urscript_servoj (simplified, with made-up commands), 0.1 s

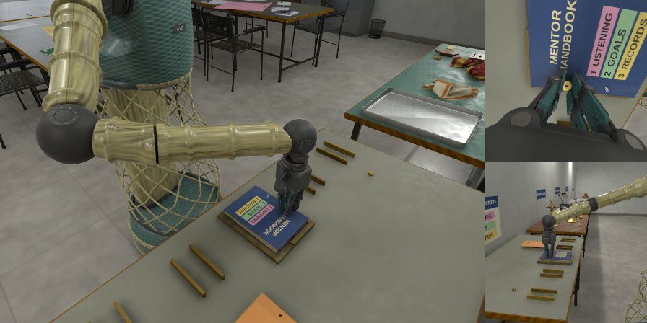R joints 63 44 101 94 70 83 -21, 763 -215 56, 0 0 -100, -95 33 0, 14. Torso joints 749. Base. Camera 964 -765 653, -43 66 -61, 84 55 0
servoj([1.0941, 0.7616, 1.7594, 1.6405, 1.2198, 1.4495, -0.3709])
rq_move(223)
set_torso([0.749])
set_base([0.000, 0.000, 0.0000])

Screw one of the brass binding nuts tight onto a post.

servoj([1.0624, 0.7585, 1.8049, 1.6392, 1.2084, 1.4684, 0.0884])
rq_move(255)
set_torso([0.748])
set_base([0.000, 0.000, -0.0002])
